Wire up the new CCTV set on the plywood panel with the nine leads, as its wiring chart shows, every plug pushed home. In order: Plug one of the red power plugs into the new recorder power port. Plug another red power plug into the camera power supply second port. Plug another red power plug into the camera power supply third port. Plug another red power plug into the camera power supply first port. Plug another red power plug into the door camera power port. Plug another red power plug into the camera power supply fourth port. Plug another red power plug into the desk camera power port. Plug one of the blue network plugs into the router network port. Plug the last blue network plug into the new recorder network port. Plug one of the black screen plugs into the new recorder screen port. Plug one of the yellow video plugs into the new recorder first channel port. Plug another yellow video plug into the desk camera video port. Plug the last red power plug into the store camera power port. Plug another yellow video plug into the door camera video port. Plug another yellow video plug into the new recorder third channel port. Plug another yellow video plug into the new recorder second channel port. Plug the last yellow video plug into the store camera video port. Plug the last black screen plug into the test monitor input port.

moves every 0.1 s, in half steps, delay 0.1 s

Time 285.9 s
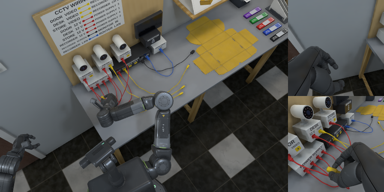C563 R428814410449572548568499573001t517536624i516558625m507545563r490543556l478542551e512777385 L349796340536588531565500424017t515475624i515430625m506457574r490460566l479461559e329802246

R457510590502528502500t501512495i502487495
R457514586500522502500t501514494i503485494
R460514573500512502500t501517494i503483493
R463512561t501519493i503481492
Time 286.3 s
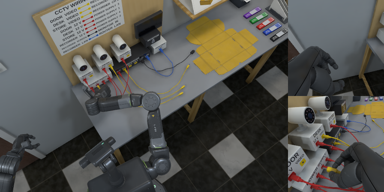C563 R419817429459571557581500559000t517536623i516558625m507545563r490543556l478542551e497778385 L349796340536588531565500424017t515475624i515430625m506457574r490460566l479461559e329802246

R472508546t502521492i504478491
R479502536
R488498521
Rt502514495i503485494
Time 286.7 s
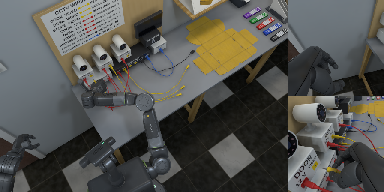C563 R413818438459571557581500558000t516536624i516557625m507545563r490543556l478542551e490782386 L349796340536588531565500424017t515475624i515430625m506457574r490460566l479461559e329802246

Rt501508498i502492497
Rt500507498i501492497
hold
R502498500
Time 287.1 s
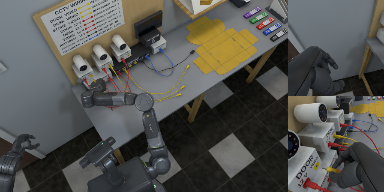C563 R412818439459571557581500559001t516535624i516558625m507545563r490543556l478542551e489782386 L349796340536588531565500424017t515475624i515430625m506457574r490460566l479461559e329802246

R498498506500504500500
R493498513500508500500t501509497
R491498513
R495498512
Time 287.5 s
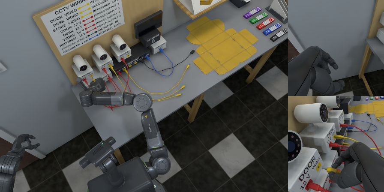C563 R411818440461571559583500556001t516535624i516558625m507545563r490543556l478542551e487783386 L349796340536588531565500424017t515475624i515430625m506457574r490460566l479461559e329802246

R497496510
R499496508
R496498506
R498498506
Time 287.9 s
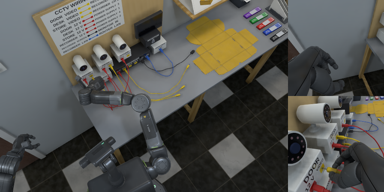C563 R410818443461571559583500556001t516536624i516558625m507545563r490543556l478542551e484784386 L349796340536588531565500424017t515475624i515430625m506457574r490460566l479461559e329802246

hold
Rt502510497i502489496
Rt502512496i502487495
Rt503515495i503485494
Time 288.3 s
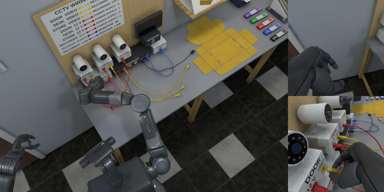C563 R410818443461571559583500556001t516536624i516558625m507545563r490543556l478542551e484784386 L349796340536588531565500424017t515475624i515430625m506457574r490460566l479461559e329802246

Rt503517494i503483493
R500498500t504524490i505476489
R500496502t504526489i505474488
R498496502498504502500t504527488i505473487
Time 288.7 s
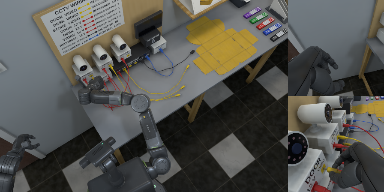C563 R409818443461571559583500556000t516536624i516557625m507545563r490543556l478542551e484784386 L349796340536588531565500424017t515475624i515430625m506457574r490460566l479461559e329802246

R496496504496508506500t504528487
R494498506497510508500i505473486
R495498508497510508500
R495498508494510506500
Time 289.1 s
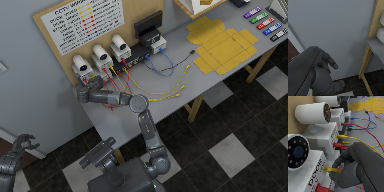C563 R409818444461571559586504551000t515537623i517557625m507545563r490543556l478542551e482785385 L349796340536588531565500424017t515475624i515430625m506457574r490460566l479461559e329802246

R493500511495510508500
R491500513496510506500
R491500513498506504500t507526488i505472485
R491502513
